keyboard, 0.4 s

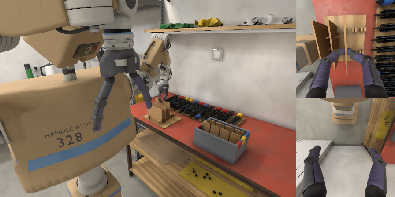R -60 179 344, 0 100 0, 74 0 67, 126, tips 0 -74 146, 0 74 147. L 87 495 1129, -9 99 11, 76 0 65, 0, tips 0 8 145, 0 -6 146. Base. Camera 1447, -1 39 92, 100 4 0

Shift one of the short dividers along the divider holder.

L> d24 r53 s9 i1 q5 j1
